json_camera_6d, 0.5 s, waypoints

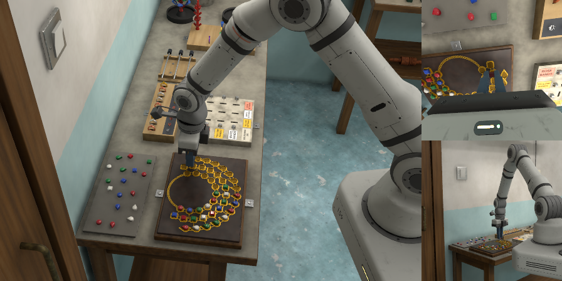R -53 49 1279, -4 71 70, 13 -69 71, 11. Base. Camera 995, 3 -71 -70
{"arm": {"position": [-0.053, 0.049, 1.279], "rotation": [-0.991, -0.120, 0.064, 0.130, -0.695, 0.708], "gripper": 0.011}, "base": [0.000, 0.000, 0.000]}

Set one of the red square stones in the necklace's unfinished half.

{"arm": {"position": [-0.048, 0.051, 1.285], "rotation": [-0.993, -0.109, 0.054, 0.115, -0.696, 0.708], "gripper": 0.000}, "base": [0.000, 0.000, 0.000]}
